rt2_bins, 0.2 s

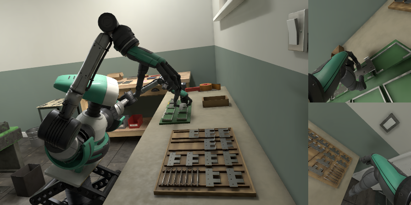R 554 -350 1174, -1 0 -100, 100 0 -1, 96, tips 15 -12 123, 21 106 124, 4 106 125, -13 107 122, -28 104 102. L 548 404 900, 2 7 -100, -100 -2 -2, 26, tips 16 -19 107, 17 -75 107, 6 -44 65, -10 -41 58, -22 -41 52. Base. Camera 685 -961 1304, -22 94 -25, 97 20 -13

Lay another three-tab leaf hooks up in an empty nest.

0 128 128 128 128 128 128 0 128 128 128 128 128 128 128 128 128 128 128 128 128 128 128 128 142 123 129 128 128 228 128 128 128 128 128 128 128 128 128 128 128 128 128 128 128 128 128 128
